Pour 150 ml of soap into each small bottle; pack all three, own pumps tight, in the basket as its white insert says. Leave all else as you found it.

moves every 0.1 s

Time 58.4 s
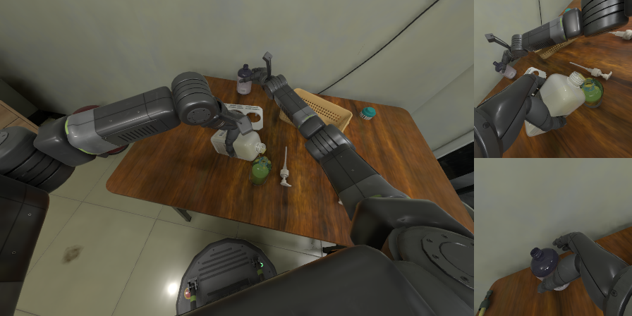C557 R518605433425542552557500582096t515491624i521602625m504604625r488603622l472601603e569585313 L507597321509599488438496421059t518492624i520418625m504418625r487419622l472421609e415562280 E483548

R482508510l500499501
R487506507l501499501
R491503504
Rl500501500
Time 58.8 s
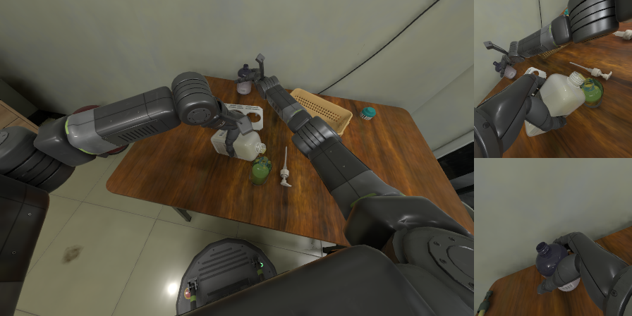C557 R513608436426542552557500582096t515491624i521603625m504603625r488603622l473601604e559581316 L508597321509599488438496421059t518492624i520418625m504418625r487419622l472421609e415562280 E483548

R499498499
hold
Rt500504500i500499500m500497500r500497500l500498501
Rt500507500i500496500m500495500r500495500l500495502
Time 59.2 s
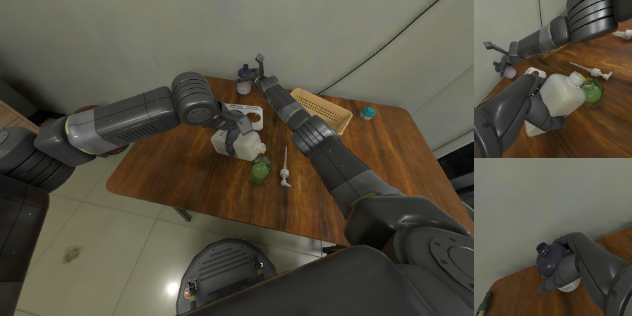C557 R513608437426542552557500582094t515493624i521602625m504601625r488602622l473599605e558581316 L508597321509599488438496421059t518492624i520418625m504418625r487419622l472421609e415562280 E483548

Rt500506500i500496500m500495500r500495500
Rt500506500i500495500m500495500r500495500l500495502
Rt500507500i500495500m500495500r500495500l500494502
Rt500507500i500495500m500495500r500495500l499494501
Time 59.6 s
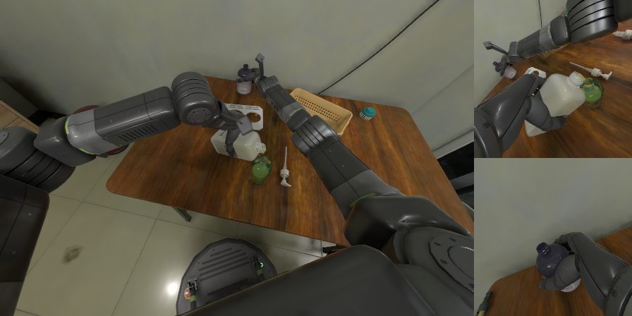C557 R513608437426542552557500582078t515502624i521595625m504595625r488595622l473588610e558581316 L508597321509599488438496421059t518492624i520418625m504418625r487419622l472421609e415562280 E483548

Rt500506500i500496500m500495500r500495500l499496500
Rt500506500i500495500m500495500r500495500l499500499
Rt499501500i500495500m500495500r500495500l499506498
Ri500495500m500495500r500495500l499507498
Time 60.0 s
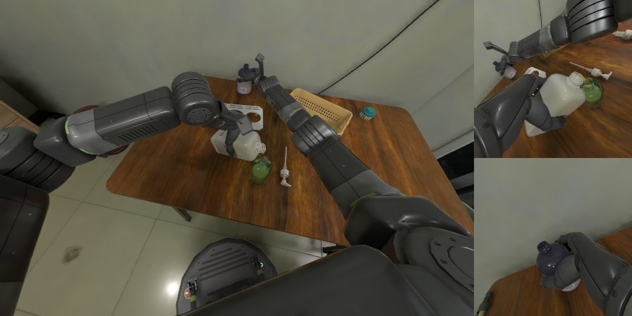C557 R513608437426542552557500582069t515505624i521589625m504589625r488589622l473585610e558581316 L508597321509599488438496421059t518492624i520418625m504418625r487419622l472421609e415562280 E483548

Ri500495500m500495500r500495500
Ri500495500m500495500r500495500
Ri500495500m500495500r499500500
Ri500495500m500495500r500501500
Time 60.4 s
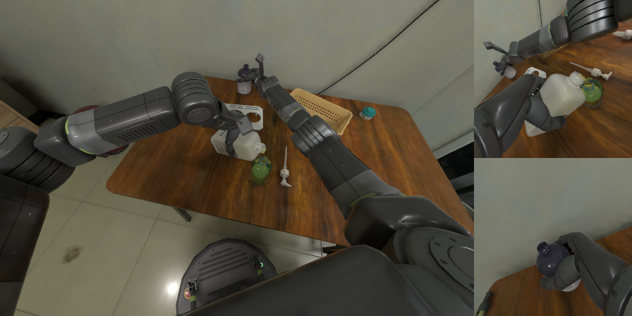C557 R513608437426542552557500582064t515504624i521583625m504584625r487586622l473589609e558581316 L508597321509599488438496421059t518492624i520418625m504418625r487419622l472421609e415562280 E483548

Ri500495500m500501500
Ri500495500m500501500
Rt500502501i501500500m500499500
Rt501509501i500497500m500497500r500499500
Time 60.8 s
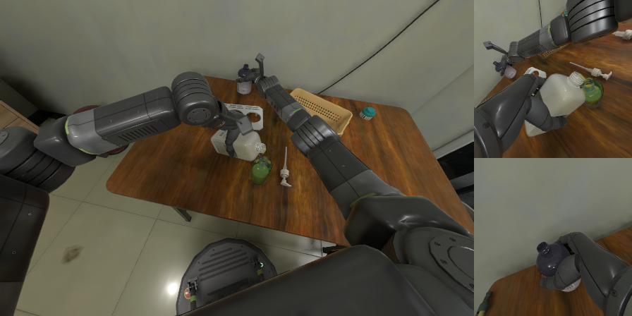C557 R513608437426542552557500582064t515503624i521580626m504584625r488587622l473589609e558581316 L508597321509599488438496421059t518492624i520418625m504418625r487419622l472421609e415562280 E483548

Rt501517500i500494499m500495499r500498500
Rt501521499i499490499m500494499l500501500
Rt500518499r500497500
Ri500489499m500493499
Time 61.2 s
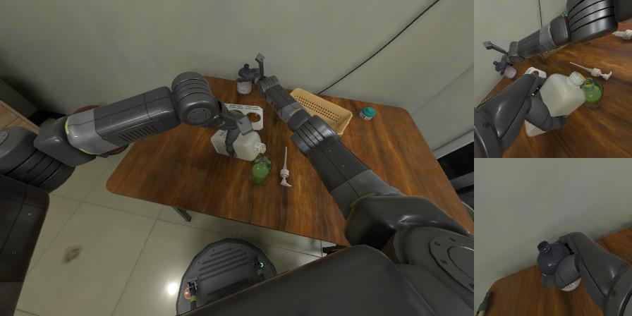C557 R513608437426542552557500582059t515508624i521580625m504584625r488586622l473590609e558581316 L508597321509599488438496421059t518492624i520418625m504418625r487419622l472421609e415562280 E483548

Ri500489499r500497500
hold
hold
hold
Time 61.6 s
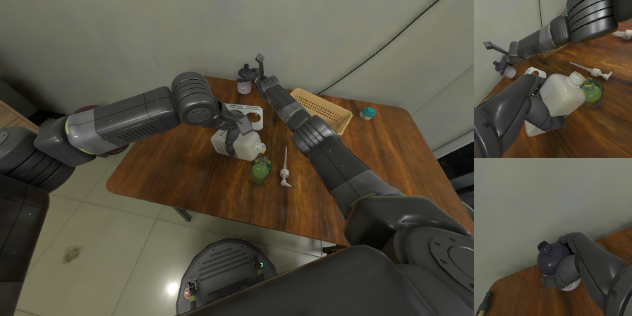C557 R514608437426542552557500582059t515508624i521580625m504584625r488586622l473590609e558581316 L508597321509599488438496421059t518492624i520418625m504418625r487419622l472421609e415562280 E483548

hold
R499497497
hold
hold
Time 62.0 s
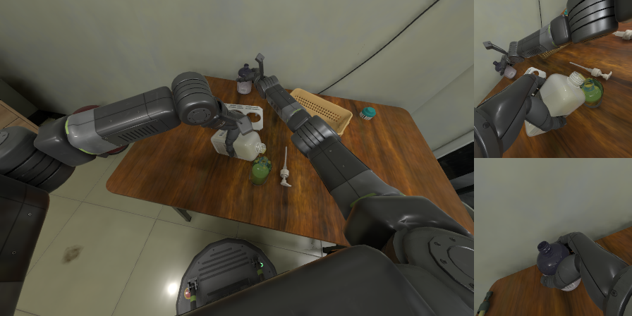C557 R513608437426542552557500582059t515508624i521580625m504584625r488586622l473590609e558581316 L508597321509599488438496421059t518492624i520418625m504418625r487419622l472421609e415562280 E483548

R500498497
hold
hold
hold
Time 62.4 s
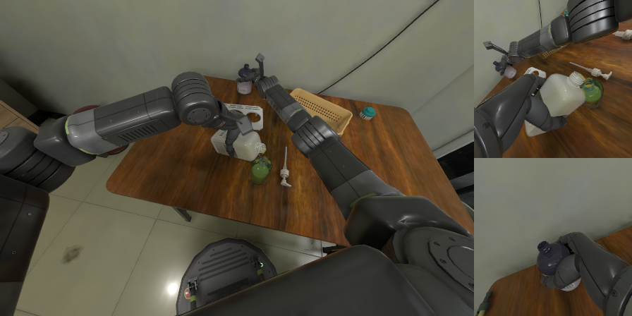C557 R513608436426542552557500582059t515508624i521580625m504584625r488586622l473590609e558581316 L508597321509599488438496421059t518492624i520418625m504418625r487419622l472421609e415562280 E483548

R499494497 L493497497
R499489497 L486495494
R497483494 L474492491
R495478491500498500500 L464490487e469496483
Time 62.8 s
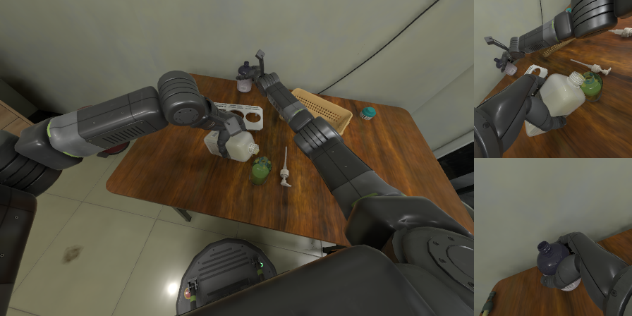C557 R513604435426542552557500582059t515508624i521580625m504584625r488586622l473590609e560581316 L501595319509599489438497421059t518492624i520418625m504418625r487419622l472421609e410562278 E483548

R489475484500494500500 L453488485e460494475
R483474476500491500500e525499497 L447486483e456494469
R475476466500488500500 L444485482e457495465
R471480460500485500500 L444486481e459496462
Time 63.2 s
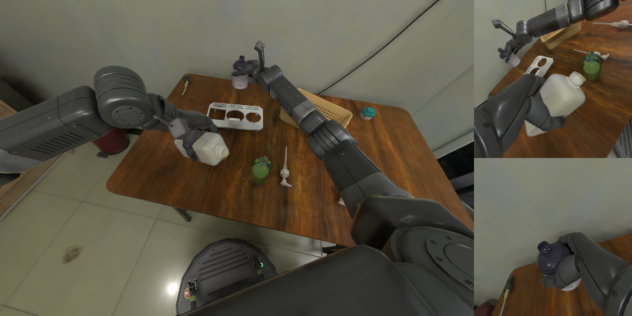C557 R505595425420542542546500589059t515508624i521580625m504584625r488586622l473590609e570582315 L480590313509599489438497421059t518492624i520418625m504418625r487419622l472421609e394560266 E483548

R468483456500484500500 L444485482e462495459
R467487455500484500500 L444485482e465495456
R466491454500484500500 L444486481e469494454
R465495454500484500500t499516499 L443486481e472494452
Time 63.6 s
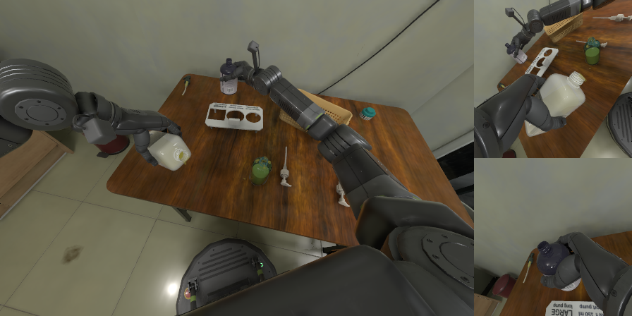C557 R492591407413542524526500597059t515508624i521580625m504584625r488586622l473590609e578583312 L457586305509599489438497421059t518492624i520418625m504418625r487419622l472421609e379558248 E483548

R465499454500484500500 L444486482e476495453
R465500454500484500500 L445486483e480495453
R466500454500484500500 L444486483e484494454
R466499454501485500500 L445485482e488493457
